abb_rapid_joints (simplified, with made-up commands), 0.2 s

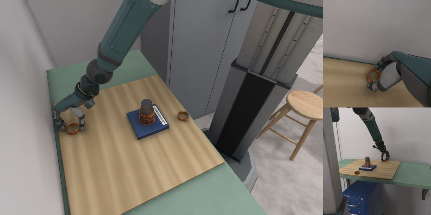R joints 37 97 46 -5 22, 642 -402 31, 22 11 -97, 59 -81 4, 44, tips 15 17 124, 21 76 126, 4 76 126. Torso joints 935. Base. Camera 762 80 560, -54 -42 -73, -63 78 2
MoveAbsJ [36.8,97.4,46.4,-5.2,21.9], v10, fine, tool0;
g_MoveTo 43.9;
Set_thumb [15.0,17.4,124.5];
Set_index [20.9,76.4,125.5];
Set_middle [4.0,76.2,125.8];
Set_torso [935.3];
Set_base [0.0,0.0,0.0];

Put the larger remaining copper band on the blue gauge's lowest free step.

MoveAbsJ [36.8,98.2,45.1,-4.7,21.9], v30, fine, tool0;
g_MoveTo 43.2;
Set_thumb [15.0,19.8,124.4];
Set_index [21.0,76.0,125.0];
Set_middle [3.9,76.7,125.3];
Set_base [-0.2,0.0,0.0];
